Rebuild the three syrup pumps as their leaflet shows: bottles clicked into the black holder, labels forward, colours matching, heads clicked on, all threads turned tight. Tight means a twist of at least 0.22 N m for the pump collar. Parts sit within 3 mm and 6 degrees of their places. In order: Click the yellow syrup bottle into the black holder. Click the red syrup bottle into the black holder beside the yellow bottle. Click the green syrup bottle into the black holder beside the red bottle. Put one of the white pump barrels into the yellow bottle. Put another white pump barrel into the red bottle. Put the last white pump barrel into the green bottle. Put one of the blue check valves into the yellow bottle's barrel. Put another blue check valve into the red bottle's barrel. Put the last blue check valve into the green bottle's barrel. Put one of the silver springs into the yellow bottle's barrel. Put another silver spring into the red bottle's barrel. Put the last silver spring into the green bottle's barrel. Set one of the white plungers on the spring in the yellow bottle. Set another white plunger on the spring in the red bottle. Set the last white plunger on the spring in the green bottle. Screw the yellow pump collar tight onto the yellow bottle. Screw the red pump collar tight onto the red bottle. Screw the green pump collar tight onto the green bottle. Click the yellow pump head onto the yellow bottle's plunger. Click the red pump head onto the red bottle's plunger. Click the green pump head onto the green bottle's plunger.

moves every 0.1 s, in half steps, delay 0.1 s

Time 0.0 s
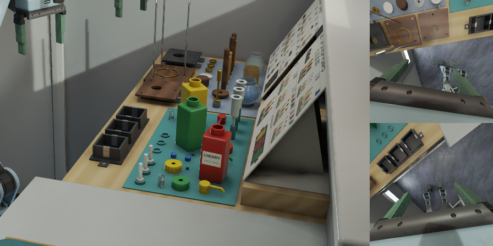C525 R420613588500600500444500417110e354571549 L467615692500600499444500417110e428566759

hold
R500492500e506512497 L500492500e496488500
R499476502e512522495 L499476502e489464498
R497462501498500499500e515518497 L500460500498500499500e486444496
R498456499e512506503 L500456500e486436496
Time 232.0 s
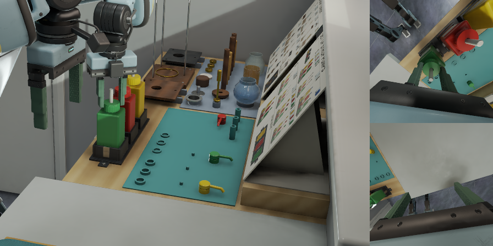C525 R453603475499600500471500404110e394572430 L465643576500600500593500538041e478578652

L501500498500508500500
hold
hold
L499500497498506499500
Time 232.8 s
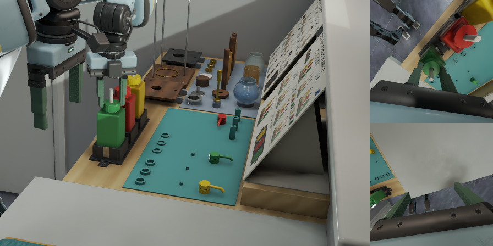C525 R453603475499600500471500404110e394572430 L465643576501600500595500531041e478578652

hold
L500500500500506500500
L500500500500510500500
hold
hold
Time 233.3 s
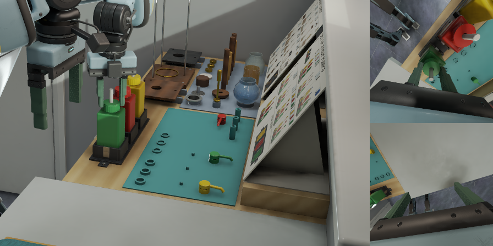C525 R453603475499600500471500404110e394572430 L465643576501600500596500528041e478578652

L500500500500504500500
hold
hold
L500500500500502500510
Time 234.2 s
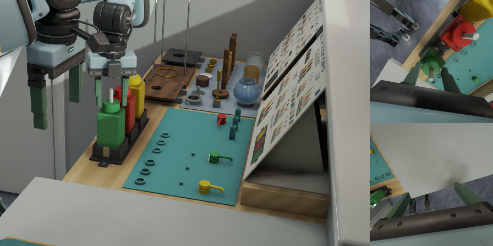C525 R453603475499600500471500404110e394572430 L465643576501600500596500527051e478578652

L500452500
L501422498e488456505
L508414493500496500496
L523428483500488500500
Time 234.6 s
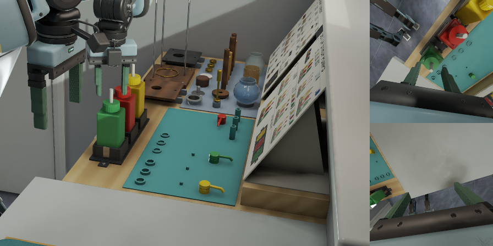C525 R453603475499600500471500404110e394572430 L465632576501600499596500526051e477573652

L545464470500478500496
L564506456502468501500e512498459
L578540448502462501500e518512448
L584558442500458500500e521526443
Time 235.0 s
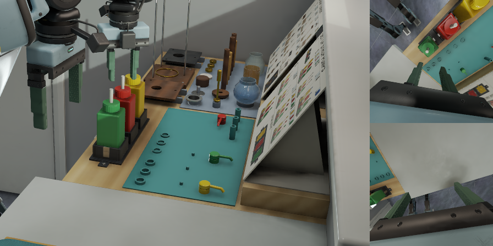C525 R453604475499600500471500404110e394572430 L476625568500600500590500544042e479570644

L587564441498458499500e521532440
L586568443499458497500e519536435
L587568441499456497500e514538432
L587568441501456498500e511544428
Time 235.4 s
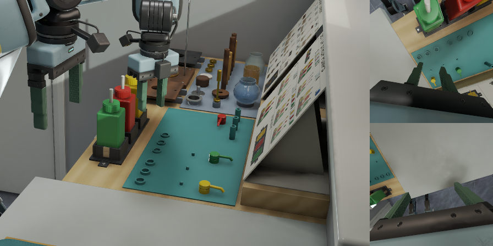C525 R453603475499600500471500404110e394572430 L492637558500600500574500567042e482575634

L588568442501458498500e507546419
L587570441498458499500e502548411
L580570445498460499500e495552412
L572564451499464497500e488554417
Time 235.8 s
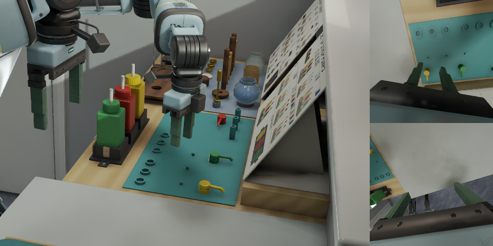C525 R453604475499600500471500404110e394572430 L511652545499600500549500587042e483585616

L553558464499472497500e486546428
L535542476499484497500
L519524488499492497500
hold
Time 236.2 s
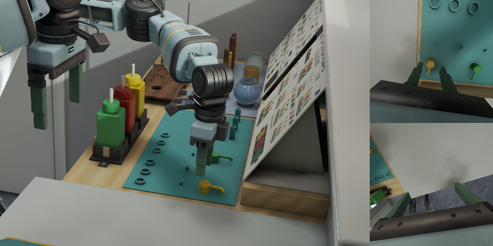C525 R453603475499600500471500404110e394572430 L523664537499600500529500596042e480595600

hold
hold
L500514500
L500528500
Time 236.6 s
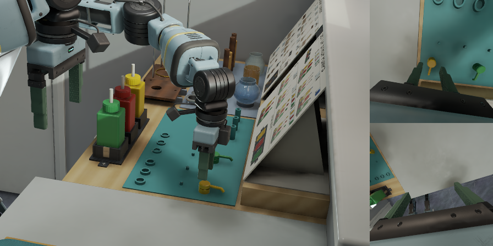C525 R453603475499600500471500404110e394572430 L523665537500600500528500596042e480596600

L500536500
L500536500
L500530500
L500522500500502500473
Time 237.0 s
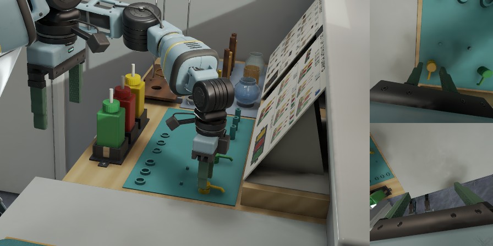C525 R453603475499600500471500404110e394572430 L523671537500600500528500596042e480600599

L503510499
L500504500
L500500500
L500498500
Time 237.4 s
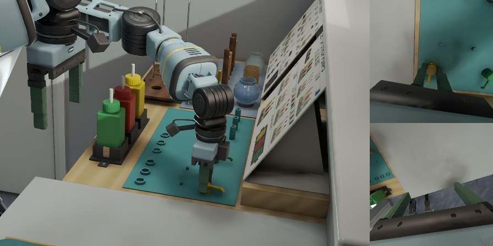C525 R453603475499600500471500404110e394572430 L523674537500600500529500596025e479602598

L500486500500498500500
L498470503500494500500
L491452516500482500500
L482440531500466500500e517448558
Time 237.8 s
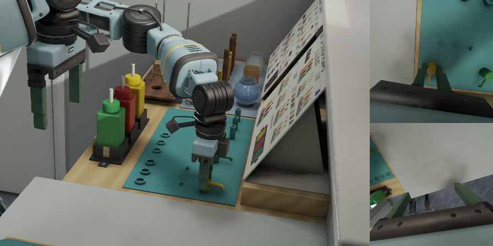C525 R453603475499600500471500404110e394572430 L523671537500600500527500596025e480600599

L473440551500444500500e519442575
L461450568499426502500e515444590
L455456578499414502500e509450597
L451460580501408503500
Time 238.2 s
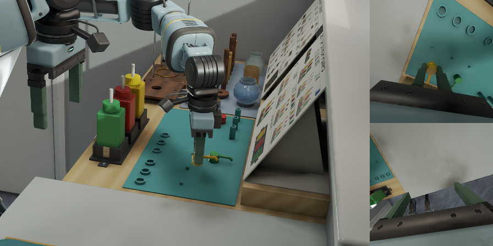C525 R453603475499600500471500404110e394572430 L516658549501600499481501598025e484585621

L451460580501406503500
L452462583501406503500e487460591
L452462583501406503500e481460589
Re500502500 L452460583501404503500e475464587
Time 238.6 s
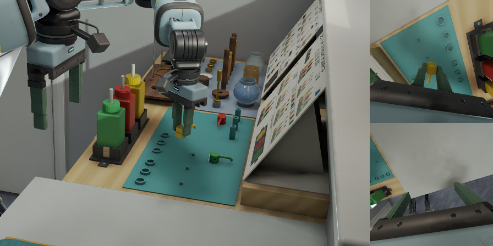C525 R453603475499600500471500404110e394572430 L507650564501600499428502570025e482579636

L450460582501404503500e469468586
L450462582501406503500e464476587
L452460583502406501500e458478584
L452462583502406501500e453484586
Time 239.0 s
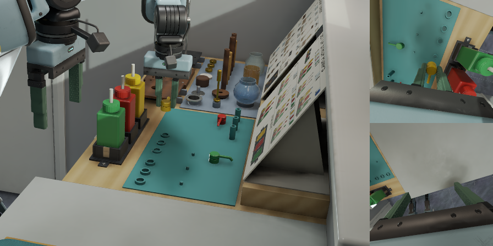C525 R453604475499600500471500404110e394572430 L496641584501600499400501497025e473571660

L453460581501406503500e449488581
L450462582501406503500e443496583
L451460580501406503500e441512582
L454464580501408503500e440524576
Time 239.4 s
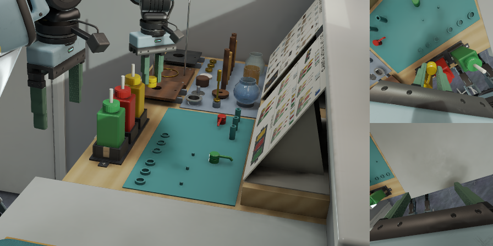C525 R453603475499600500471500404110e394572430 L487633600501600499420501440025e464570674

L458472573501416503500e443530567
L465482561502432501500e454536552
L477494540502454501500e469528533
L487504523502472501500
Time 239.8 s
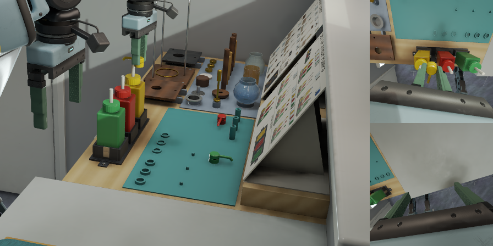C525 R453603475499600500471500404110e394572430 L478627615501600499468500405025e452576688

L497504510
L500500504500496500500
L499500502
hold
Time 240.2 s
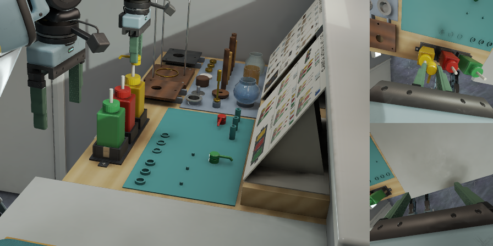C525 R453603475499600500471500404110e394572430 L476627618501600500481500402025e450579691

hold
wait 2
L499500502
L499502506
L497502510
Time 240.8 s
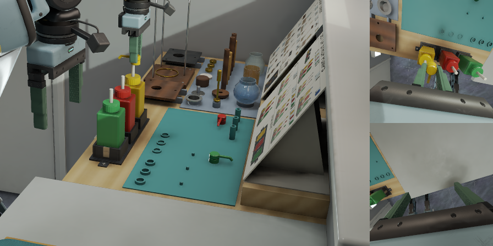C525 R453603475499600500471500404110e394572430 L476627618501600500481500402025e450579691

L496502511500502500500
L496502511
L497502510
L497504510
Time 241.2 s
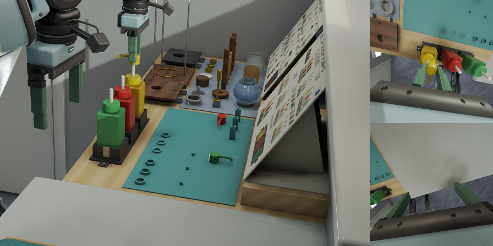C525 R453603475499600500471500404110e394572430 L475628621501600500480500402025e448580693

L497504510
L497504510
L496502507500502500500
L498504503
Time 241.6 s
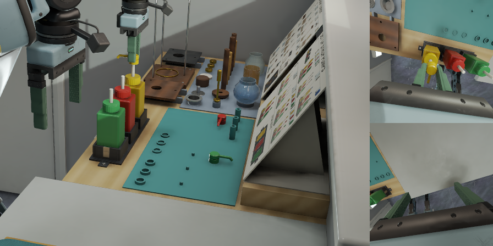C525 R453603475499600500471500404110e394572430 L474629623501600500479500402025e445582695

L499506502
L500510500
L500510500
L500506500
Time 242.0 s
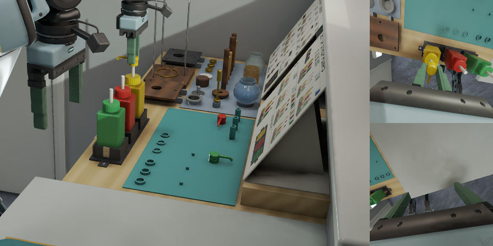C525 R453603475499600500471500404110e394572430 L474630623501600500479500402025e445583695

L500504500
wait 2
L500506500
L500510500
L499514502
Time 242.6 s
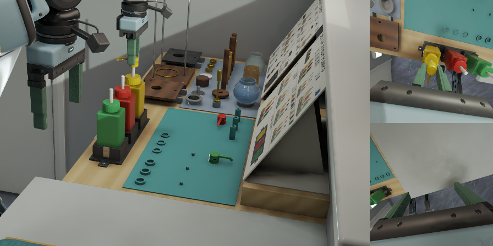C525 R453603475499600500471500404110e394572430 L474631623501600500479500402025e445583695

L499514502
L499516502
L499518502
L499520502
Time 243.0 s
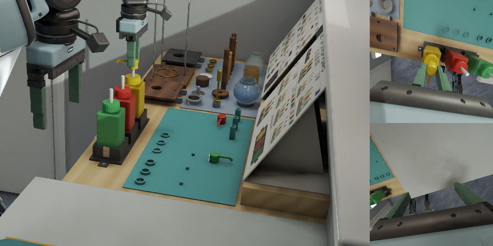C525 R453603475499600500471500404110e394572430 L474632623501600500479500402025e445583695

L500522500
L500522500
L499522502
L499520502
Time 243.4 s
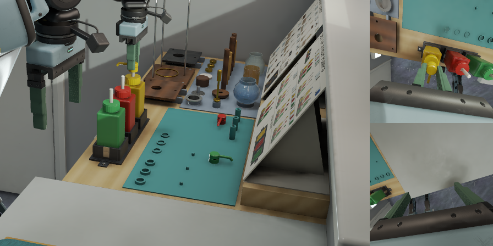C525 R453603475499600500471500404110e394572430 L474635623501600500479500402025e445584695

L501514503
L502504501
L500498500
L500494500
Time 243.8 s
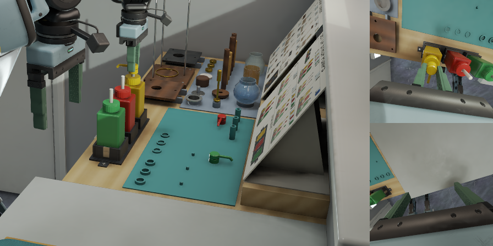C525 R453603475499600500471500404110e394572430 L474635623501600500479500402025e445584695

L500492500
L500492500
L500490500
L500490500
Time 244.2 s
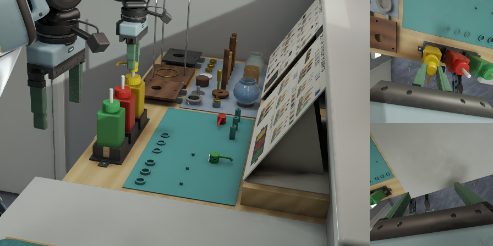C525 R453603475499600500471500404110e394572430 L474634623501600500479500402025e445584695

L500490500
L500490500
hold
hold
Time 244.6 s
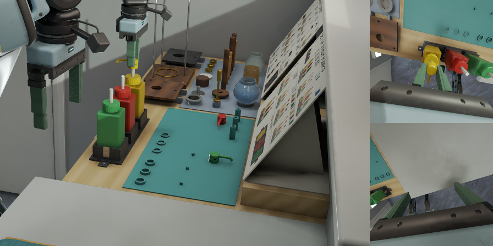C525 R453603475499600500471500404110e394572430 L474632623501600500479500402025e445584695

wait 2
L502496501
hold
L500496500
L500496500501500498500
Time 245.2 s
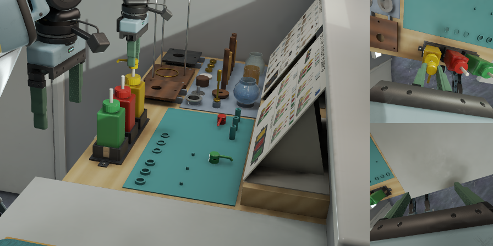C525 R453603475499600500471500404110e394572430 L474632623501600500479500402025e445584695

hold
hold
L500500500
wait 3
L500500500500500500515
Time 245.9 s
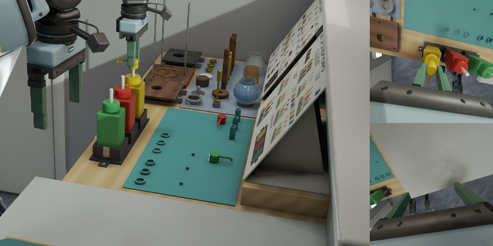C525 R453603475499600500471500404110e394572430 L474632623501600500479500402025e445584695

hold
hold
hold
L500494500
L500480500
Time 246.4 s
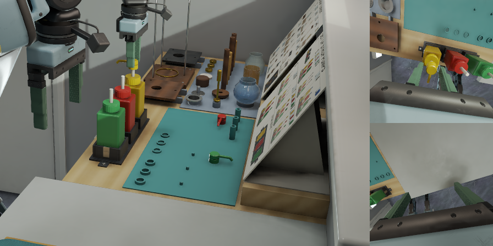C525 R453603475499600500471500404110e394572430 L474632623501600500479500402040e445583695

L504464500500496500500
L517456503500488500500
L536460505500476500503
L562488508499460502500
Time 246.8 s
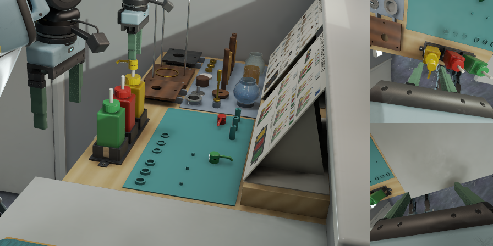C525 R453603475499600500471500404110e394572430 L476625624502600500483500402040e446582694

L582520510499446502500
L591548513500440500500
L596564514500436500500e529500478
L598570515501434498500e535500472
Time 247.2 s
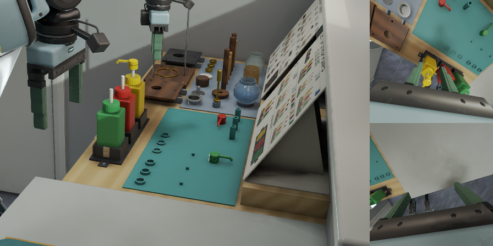C525 R453603475499600500471500404110e394572430 L492627626500600499519499402043e450581691

L598570515501434498500e541504466
L598574515501436498500e543506462
L598572515501436498500
L598572515501434498500
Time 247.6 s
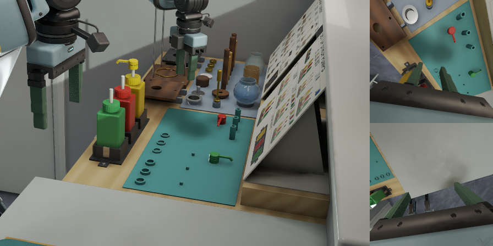C525 R453603475499600500471500404110e394572430 L516644629500600500567500426043e461582681

L594572513499436497500
L584570511499446497500
L568562509501456498500
L543546506501470498500
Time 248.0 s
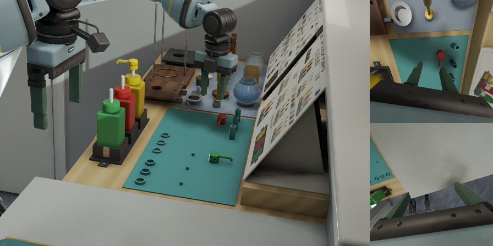C525 R453603475499600500471500404110e394572430 L533658632500600500591500458043e469586673

L523530504499484497500
L511514502
L503504499
L500500500500500500500
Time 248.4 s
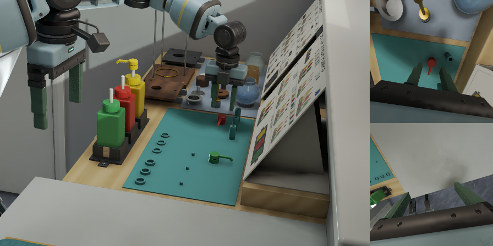C525 R453603475499600500471500404110e394572430 L539665633500600500596499472043e473590668

L500500500
hold
L500504500
L500516500
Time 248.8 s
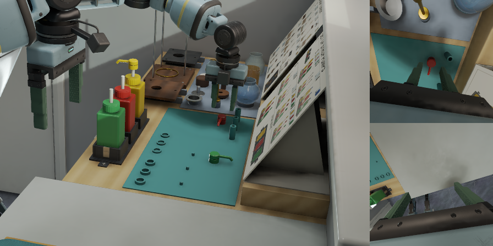C525 R453603475499600500471500404110e394572430 L539665632500600500596499472043e473590667

L500528500e504506493
L500536500e505508491
L501534498
L500528500
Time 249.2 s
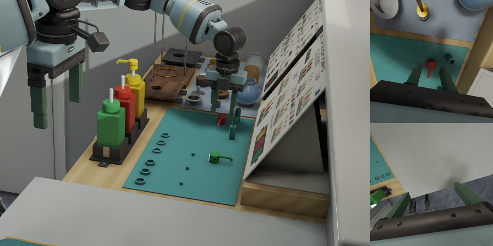C525 R453603475499600500471500404110e394572430 L539671632500600500596500472043e474592666

L500518500500500500472
hold
hold
hold
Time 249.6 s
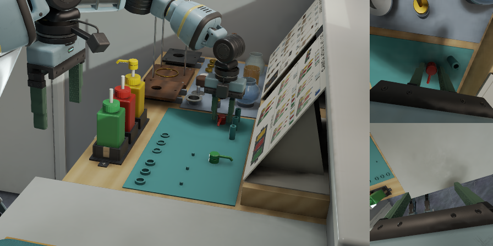C525 R453603475499600500471500404110e394572430 L539674632500600500596500472028e474593665

hold
hold
L500496500
L498482499
L493466496500504500500
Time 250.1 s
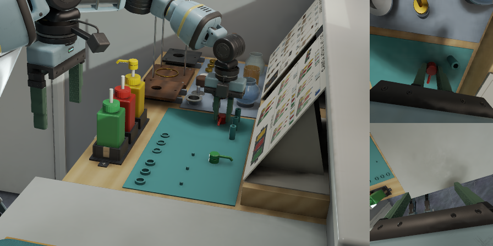C525 R453603475499600500471500404110e394572430 L539673632500600500596500472025e474593665

L478446490500516500500
L455434481500528500500
L434432471500542500500e469462542
L415436463502554501500
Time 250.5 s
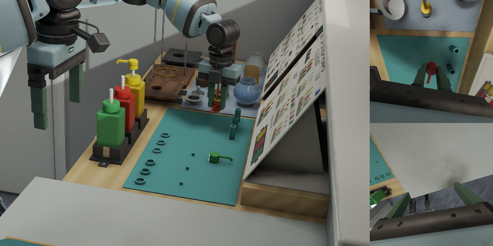C525 R453603475499600500471500404110e394572430 L530660628501600500588499453025e469586673

L407438458501560503500
L403440456501562503500
L402442458501562503500
L400442457499564502500e478476518
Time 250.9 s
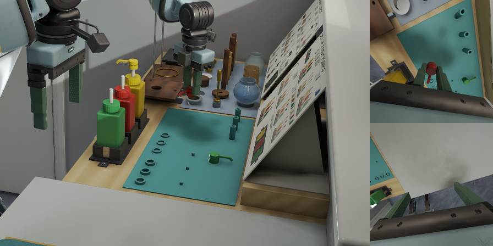C525 R453603475499600500471500404110e394572430 L510646619501600500559500419025e463582680

L401442455499564502500
L401442455501564503500
L403440456501562503500
L407446458501560503500
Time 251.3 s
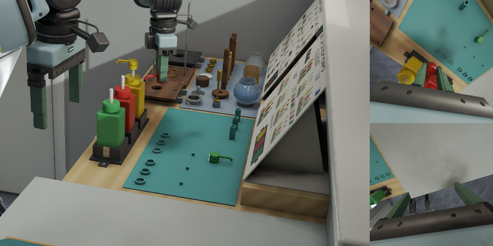C525 R453603475499600500471500404110e395573430 L491635611501600500521500402025e460578682

L415456463499554502500
L430472469499544502500
L455488479501530503500
L476498489501516503500
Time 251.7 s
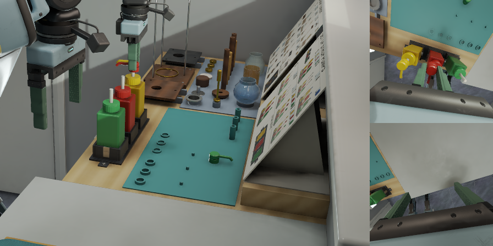C525 R453603475499600500471500404110e395573430 L474627603501600500483500401025e461573679

L491502495
hold
hold
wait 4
L498500499
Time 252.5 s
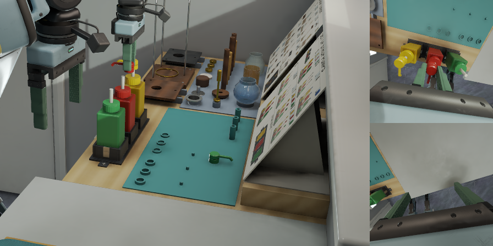C525 R453603475499600500471500404110e395573430 L473627602500600500481500402025e461573679

L495502497
L492502493500502500500e502490497
L492502493
L492502493
